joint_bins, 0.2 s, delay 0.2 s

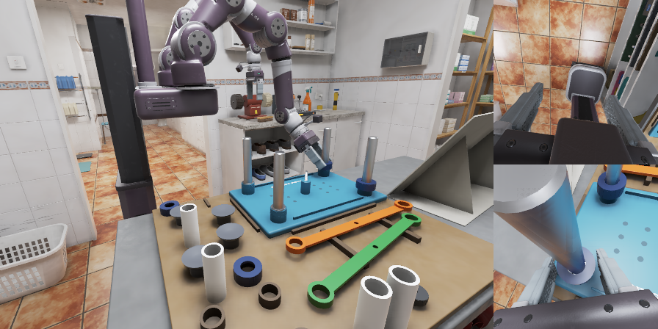R joints -4 40 60 72 -109 41 -11, 464 -300 929, 35 -59 -72, -86 -51 0, 60. L joints -1 26 6 110 0 38 1, 439 181 1137, 0 0 -100, 0 -100 0, 94. Torso joints 873. Base. Camera -108 -884 1192, 40 86 -32, 90 -43 -2

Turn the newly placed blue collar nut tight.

129 126 135 127 116 129 135 176 128 128 128 128 128 128 128 255 128 128 128 128
